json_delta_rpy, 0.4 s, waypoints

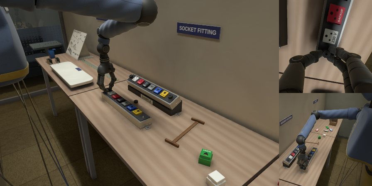R 616 148 851, 0 1 -100, -99 -15 0, 13, tips 0 -19 176, 15 18 178, -15 16 177. Base. Camera 92 -992 1396, 51 75 -43, 82 -58 -4

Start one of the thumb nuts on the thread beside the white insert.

{"arm": {"position": {"x": -1.0, "y": -3.3, "z": -3.8}, "rotation": {"roll": -0.3, "pitch": 0.2, "yaw": -47.0}, "grip": 0.00, "thumb": {"thumb_x": 0.0, "thumb_y": 20.0, "thumb_z": -8.6}, "index": {"index_x": 0.0, "index_y": -15.1, "index_z": -5.4}, "middle": {"middle_x": 0.0, "middle_y": -11.0, "middle_z": -4.0}}, "base": {"forward": -0.1, "left": -0.1, "turn_left": 0.0}}
